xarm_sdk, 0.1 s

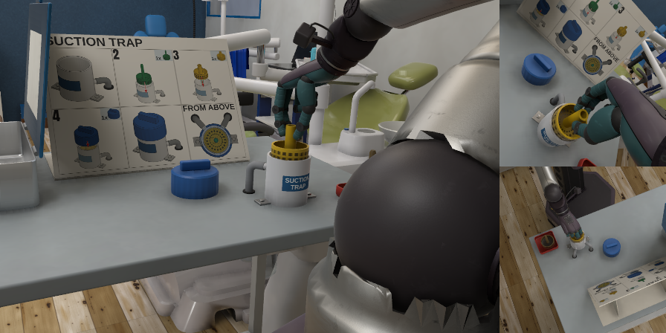R 470 -370 130, 6 2 -100, 99 -14 6, 13, tips 15 31 124, 24 60 125, 6 58 125, -10 42 60, -21 40 55. Camera -52 284 312, 66 -70 -29, -72 -70 5
arm.set_servo_cartesian([469.7, -370.1, 129.9, 176.5, -1.5, 82.0])
arm.set_gripper_position(113)
arm.move_thumb(15.5, 31.3, 124.2)
arm.move_index(24.1, 60.0, 125.3)
arm.move_middle(6.1, 58.2, 124.7)
arm.move_ring(-10.0, 41.5, 60.4)
arm.move_little(-21.1, 40.1, 54.8)

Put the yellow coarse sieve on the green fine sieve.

arm.set_servo_cartesian([469.7, -370.3, 129.0, 176.7, -1.4, 81.9])
arm.set_gripper_position(0)
arm.move_thumb(15.6, 35.5, 123.2)
arm.move_index(23.5, 57.2, 124.4)
arm.move_middle(6.1, 56.9, 124.1)
arm.move_ring(-10.1, 41.5, 60.4)
arm.move_little(-20.6, 40.1, 54.9)
